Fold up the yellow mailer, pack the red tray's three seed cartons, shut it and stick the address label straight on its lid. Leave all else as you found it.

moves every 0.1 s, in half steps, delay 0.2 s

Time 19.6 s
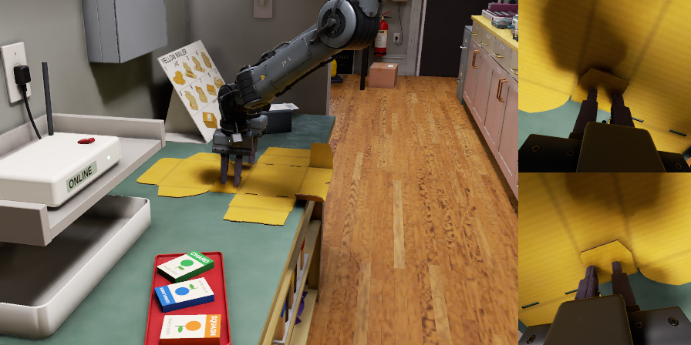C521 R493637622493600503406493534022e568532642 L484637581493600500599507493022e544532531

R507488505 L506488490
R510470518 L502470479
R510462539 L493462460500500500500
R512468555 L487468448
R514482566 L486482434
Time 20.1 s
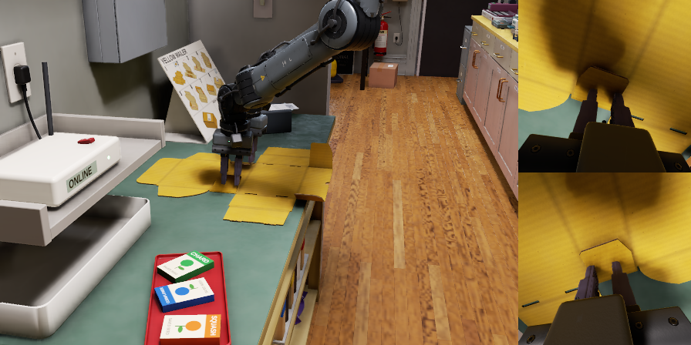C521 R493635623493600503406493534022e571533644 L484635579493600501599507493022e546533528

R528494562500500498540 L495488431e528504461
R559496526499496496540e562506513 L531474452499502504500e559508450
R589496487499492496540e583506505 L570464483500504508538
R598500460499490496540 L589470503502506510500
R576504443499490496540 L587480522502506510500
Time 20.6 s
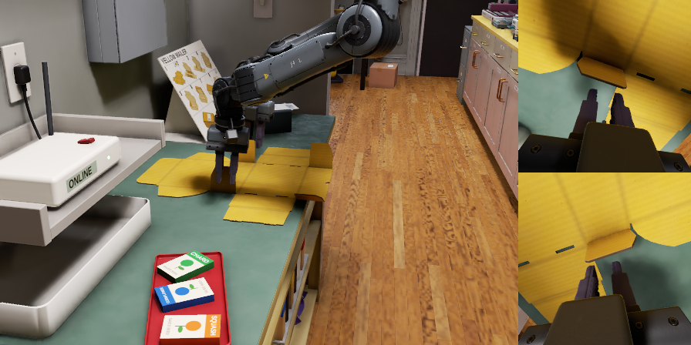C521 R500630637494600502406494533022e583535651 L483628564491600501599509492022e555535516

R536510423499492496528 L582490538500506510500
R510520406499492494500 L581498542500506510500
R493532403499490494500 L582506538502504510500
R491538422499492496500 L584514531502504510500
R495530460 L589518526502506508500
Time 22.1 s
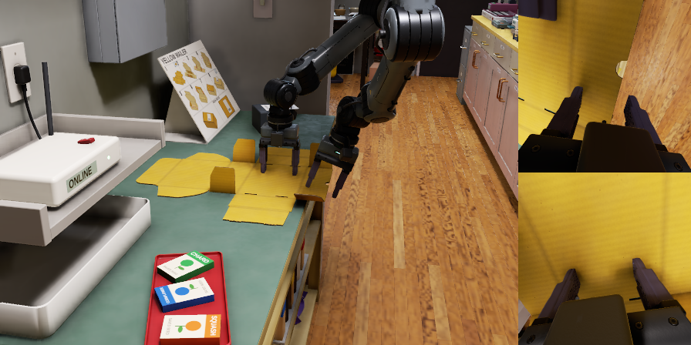C521 R516640608500600500402500521076e583535642 L541640578468595507592533480060e569534505

R502506500 L491464488499500494500
R504508501 L480432472497500488460
L469436450496500480460
L465456434496500472460
L462474420494500473460e547484461
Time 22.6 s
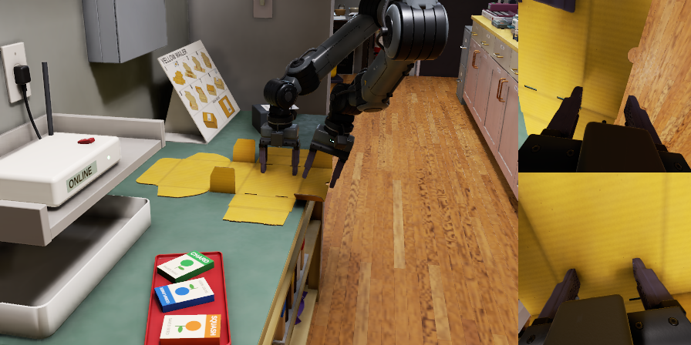C521 R516640608500600500402500521076e583535642 L538631573474596505594526479060e568532498

L464488412494500473460e557490488
L470494408495500477473e551492499
L468500409497500484500e536496505
L477528431498500492500e509500504
L485554458e485506505
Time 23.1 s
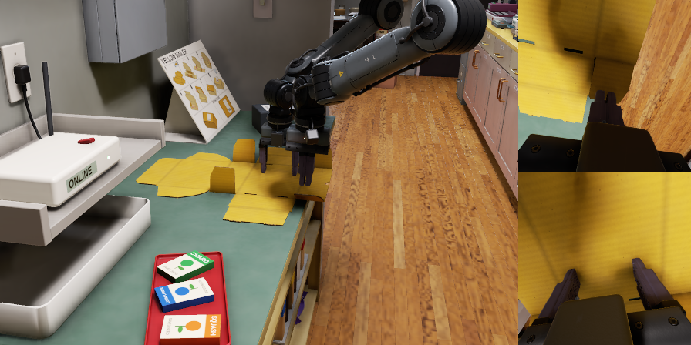C521 R516640608500600500402500521076e583535642 L528625550498600501598502479000e579528489

L498542498
L506516527
L508490537
R504510499 L507476531
L508472537
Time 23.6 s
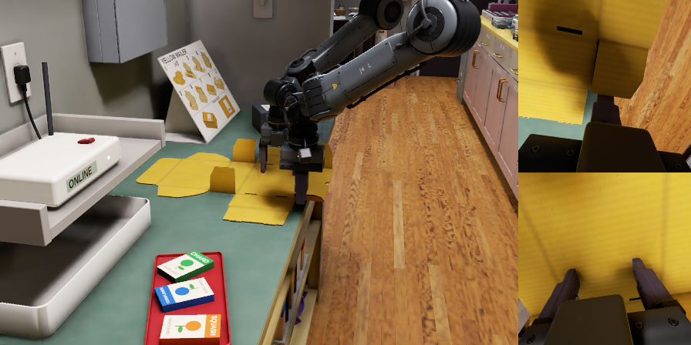C521 R516640608500600500402500521076e584535642 L526633546500600500598500479000e578529492

L511476541
L513482548
L512492555
L512510557
L512526557
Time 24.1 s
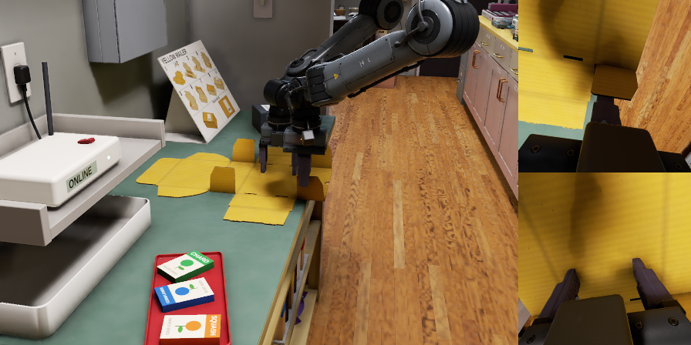C521 R516640608500600500402500521075e583535642 L528627558500600500598500479000e579530494

L513538550
L511542541
L507538523
R505504503500500500460 L502530510
R509480523500500500460 L502518502
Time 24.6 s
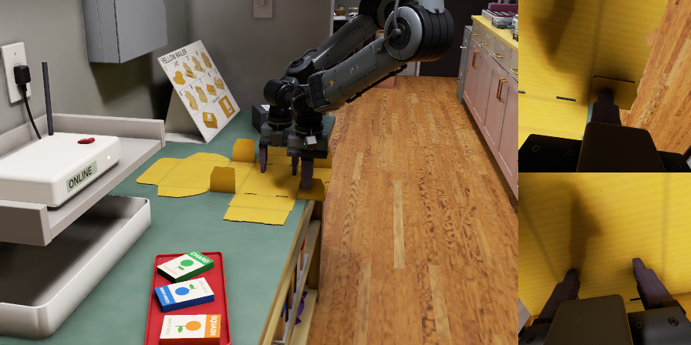C521 R516640608500600500402500521075e583535642 L531636571500600500598500479000e572533504

R514456548500500500460 L502510500
R523458571
R532474581500500500460
R537482586500500500460
R541484583500500500462 L502510500
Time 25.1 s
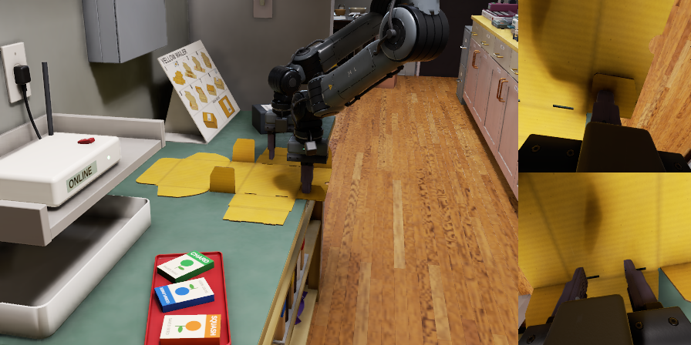C521 R520632620500600500402500521046e592535648 L531638572500600500598500479000e570534506

R558488559e568488520
R577492526e575484516
R587496495e572480519
R580498474
R545496462
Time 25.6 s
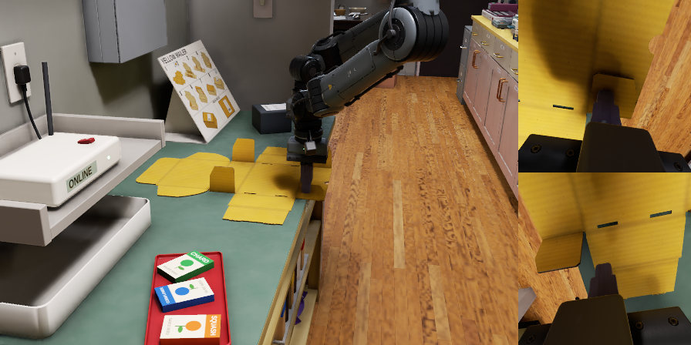C521 R536629634500600500402500521000e610532655 L531638572500600501598501479000e570534507

R509492457
R489490459
R491496459
R492510455
R489524449
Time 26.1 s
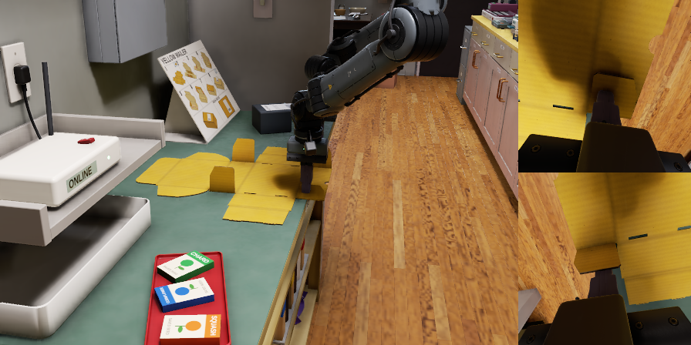C521 R543627624500600500402500521000e616530658 L531638572500600501598501479000e570534507

R489538451
R492544461
R496540474
R497530488
R501520496
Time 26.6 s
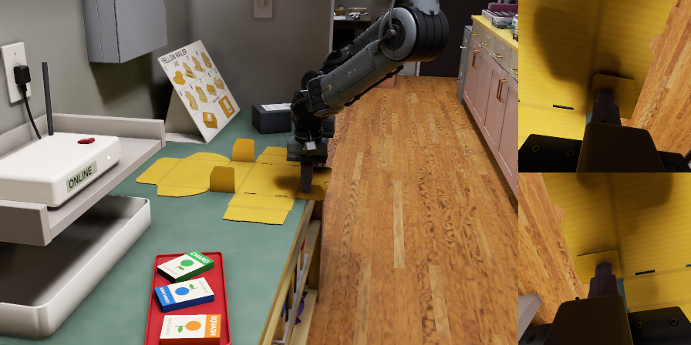C521 R540636612500600500402500521000e607533653 L531638572500600501598501479000e570534507

R500510502 L503508495
R502492508 L501490487
R504474520 L499472478
R510464535 L494462464
R513468550 L489468451
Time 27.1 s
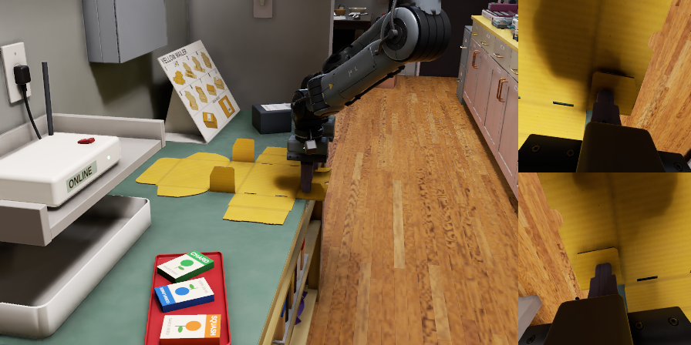C521 R540636612500600500402500521000e605534651 L531636571500600500598500479000e571534506

R514480565 L488482435
R507492568 L479490433
R466496552e495502495 L451482464501500506500
R423494531500500500540e454514477 L423468504503500512540
R401496505500500500540e429518473 L418464536503500514540
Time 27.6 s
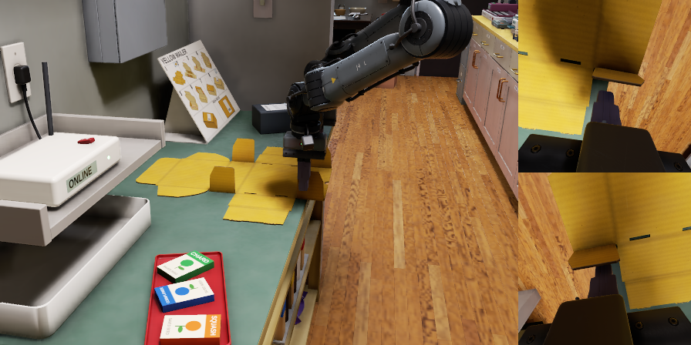C521 R542631627500600500402500521000e614531658 L527630556499600500598501479000e576531495

R407500485500500500540e420516472 L437472559503500514540
R430508450500500500540e426512469 L481488574503500514540
R450516421502500500540 L519502580503500514540
R467530413502500500540 L558516559501500514540
R475540424500500500540 L583524535503500516535e488498492
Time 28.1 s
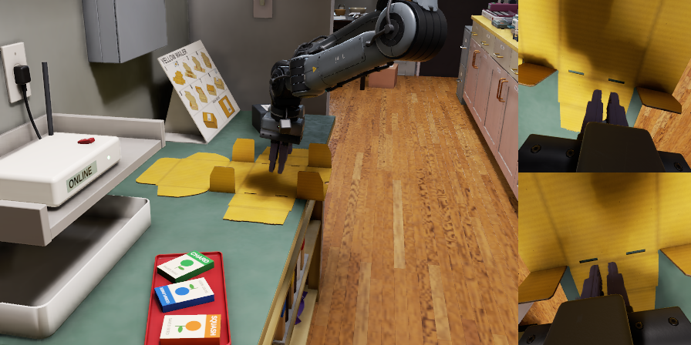C521 R519631622500600500402500521019e597535650 L513623570486599503597514479018e567532499

R486534454498500500535 L594530519503500516500
R497520484 L593536513503500514500
R501514504 L569556508503500514500
R500510502500500502500 L549570500503500514500
L524548497
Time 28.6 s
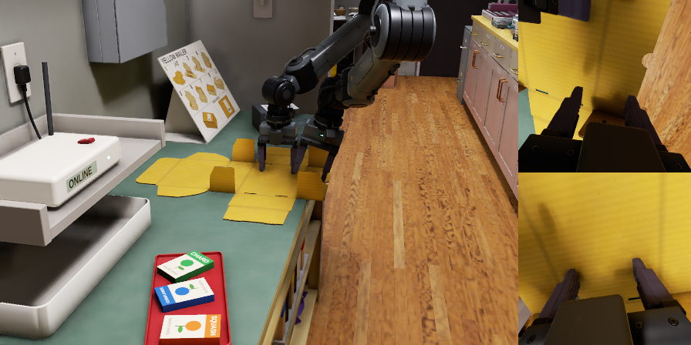C521 R515639609500600500402500521076e583535642 L535632578473596506594528480060e563532499

hold
L500500498
hold
hold
hold
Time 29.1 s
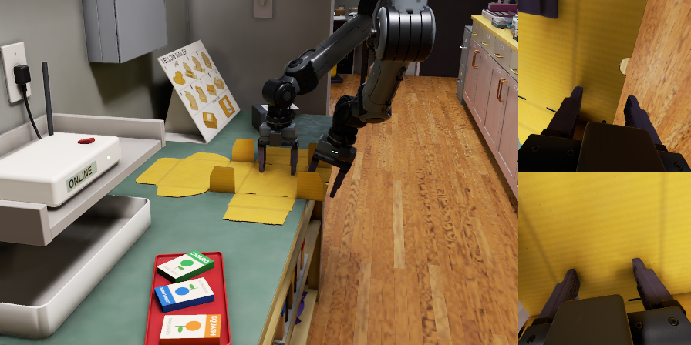C521 R515640609500600500402500521076e583535642 L540640578468595507592533480060e565534504

R504508499 L491506506
R508512498 L484510512500498500500
R508514498 L482504512
L487494505
L488478501500500498500
L482464502501500496500
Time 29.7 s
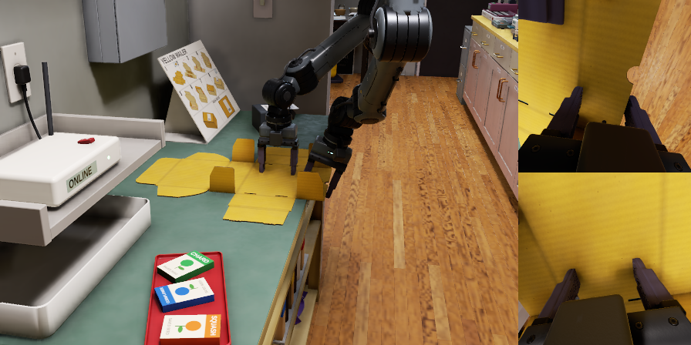C521 R515640609500600500402500521076e583535642 L537641580468595506593533481060e565534507

L476458503500500492500
L473456508497500488500
L468458511497498484500
L462462512498498480500
L456470514497498478500
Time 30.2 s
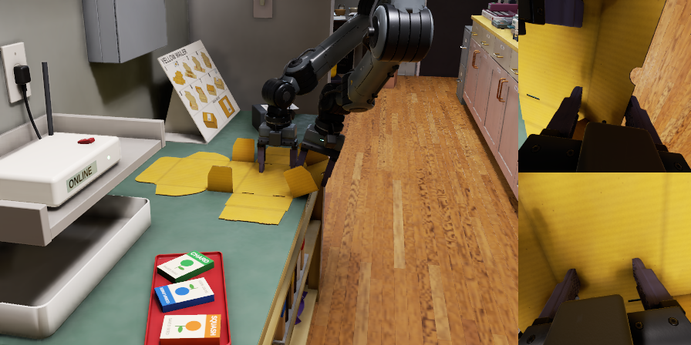C521 R514640609500600500402500522075e583535642 L533633580475597505595525479061e563533502

L454478512497498478460
L453492510497498478460
L459504507496500480460
L482508502
L507506496500498500500
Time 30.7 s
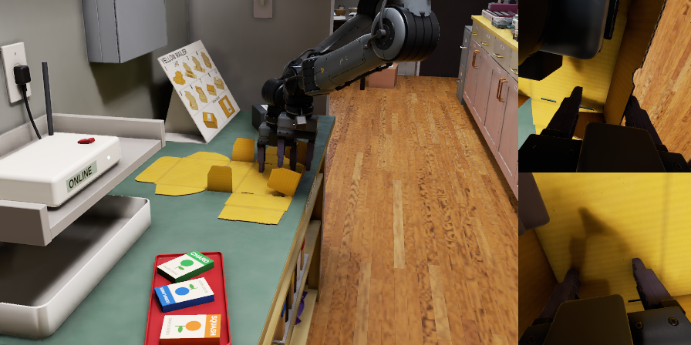C521 R514640609500600500402500522075e582535642 L523626583497600501598504479060e567535511

L523504493500498502460
L523504493500500502462
L521502493
L517502494
L511502496
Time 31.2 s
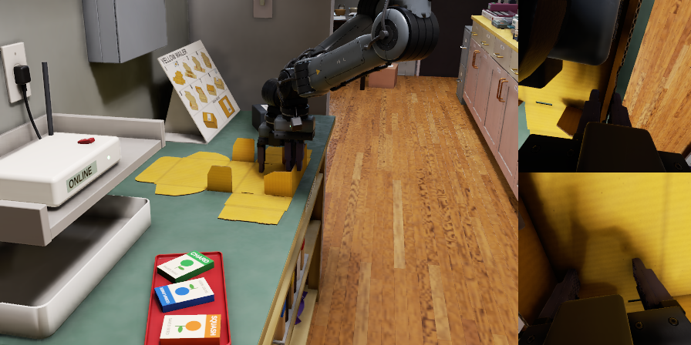C521 R514640609500600500402500522075e582535642 L525627582501600500598499479009e568535513

R507510503500500500519 L507504496
R487486515 L505508497
R461464529 L505512497
R428462536
R412478537
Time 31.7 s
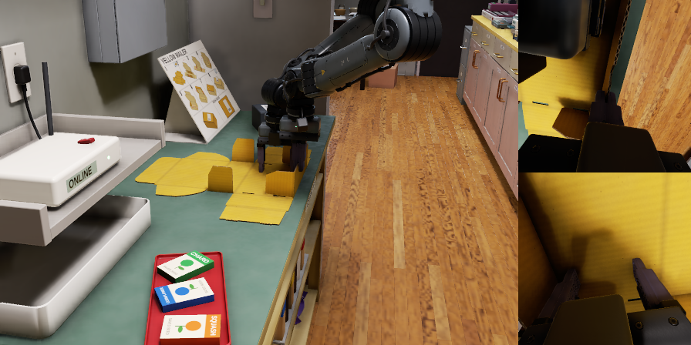C521 R514639610500600500402500521076e583535642 L527627582499600500598501479002e569535511

R406488537
R414490539
R455494557
R497498572
R515502552
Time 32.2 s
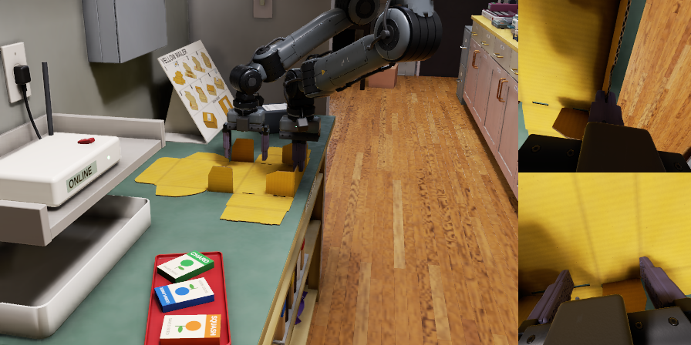C521 R491632620500600500402500521094e565531642 L527627582499600500598501479002e569535511

R505500515
hold
hold
hold
hold
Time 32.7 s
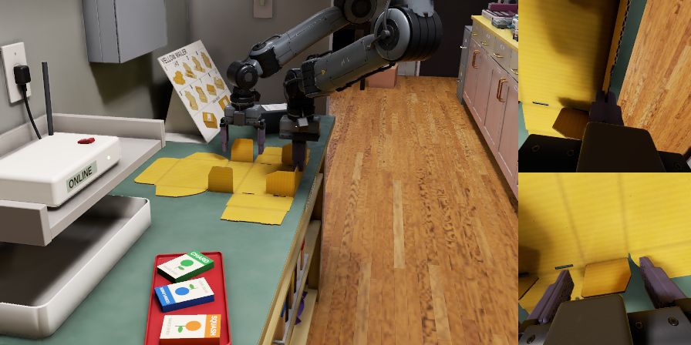C521 R490632630500600500402500521094e566531647 L527627582499600500598501479002e569535511

hold
R503500497
hold
R502502500
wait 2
R502502502500500500482
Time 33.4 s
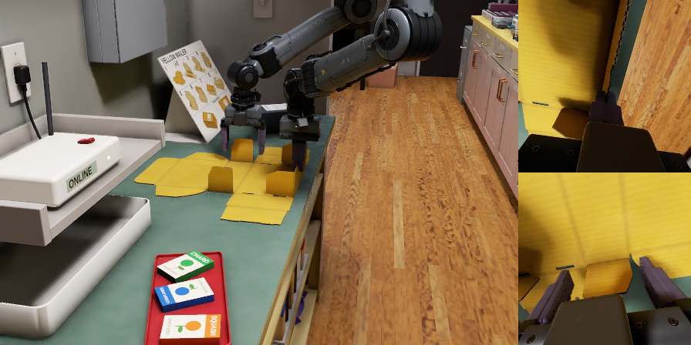C521 R491632630500600500402500521094e567531647 L527627582499600500598501479002e569535511

R505504505
R515504503
R522502497
R523492495
R523482495
R526476496
